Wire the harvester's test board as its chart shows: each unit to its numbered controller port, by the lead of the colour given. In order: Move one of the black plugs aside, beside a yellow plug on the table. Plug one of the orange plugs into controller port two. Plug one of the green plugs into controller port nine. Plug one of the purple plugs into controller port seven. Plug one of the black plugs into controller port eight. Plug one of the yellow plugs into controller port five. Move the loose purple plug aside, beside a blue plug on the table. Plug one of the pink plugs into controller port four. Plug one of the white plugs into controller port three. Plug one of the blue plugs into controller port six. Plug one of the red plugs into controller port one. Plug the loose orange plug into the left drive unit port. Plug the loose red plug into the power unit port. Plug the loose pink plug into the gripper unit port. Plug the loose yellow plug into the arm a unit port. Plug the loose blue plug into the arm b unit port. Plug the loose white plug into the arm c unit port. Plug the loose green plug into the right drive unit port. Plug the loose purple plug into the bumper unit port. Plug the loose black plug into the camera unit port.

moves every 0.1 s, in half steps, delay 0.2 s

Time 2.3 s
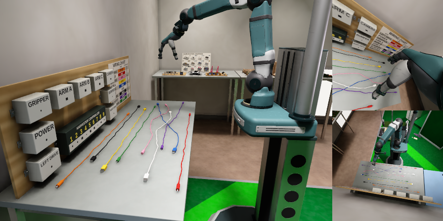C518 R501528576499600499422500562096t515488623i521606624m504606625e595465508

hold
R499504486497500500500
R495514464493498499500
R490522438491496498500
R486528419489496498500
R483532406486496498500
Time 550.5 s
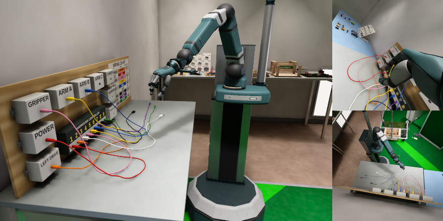C518 R490560488469591473433459438018t515524624i515570625m507543574e575472571

R591548486478508470500
R591548486478508470500
R591548486477508469500
R591550486479508469500
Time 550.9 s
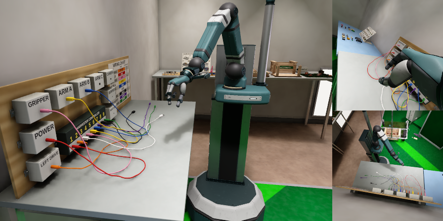C518 R512571484488589457420465450018t515524624i515570625m507543574e579471569

R592550485481506467500
R592550485481506467500
R594550486482506466500
R594550486483504467500
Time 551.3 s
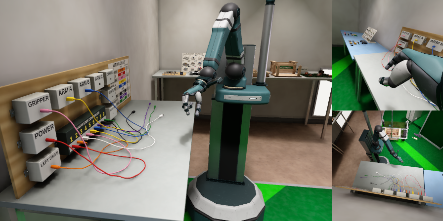C518 R529580482503583445412476459018t515524624i515570625m507543574e580472566

R592548485485504468500
R580542487488504471500
R562532490491502477500
R535518493495500488500
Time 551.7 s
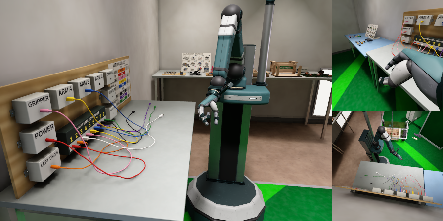C518 R549590479520573435407494464018t515524624i515570625m507543574e581475558

R515506497498500496500
hold
hold
hold
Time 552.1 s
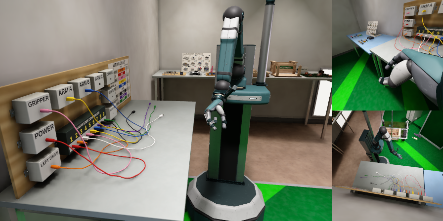C518 R555593478525569433406500465018t515524624i515570625m507543574e582477554

B499500495
B497500486
R500500500 B494500474
R499500502 B491500463
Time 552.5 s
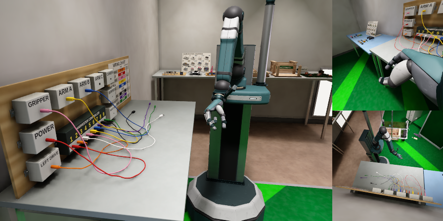C518 R555593478525570432406500466018t515524624i515570625m507543574e582477554

R499500502 B489500453
R499500502 B488501444
B486501436
R497500500 B484501430
